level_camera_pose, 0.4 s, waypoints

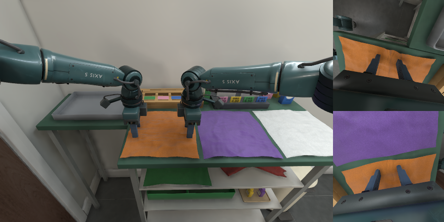R 82 392 417, 1 100 1, 2 1 -100, 45. L -113 392 420, -1 100 0, -1 0 100, 45. Base. Head 0 36. Camera 406, 0 59 81, 100 0 0
R521598354501600501502501400045 L472598355499600500499500600045 B500500500 E500500

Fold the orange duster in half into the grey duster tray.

R520599355501600502502502400036 L472599355499600500499500600036 E500501
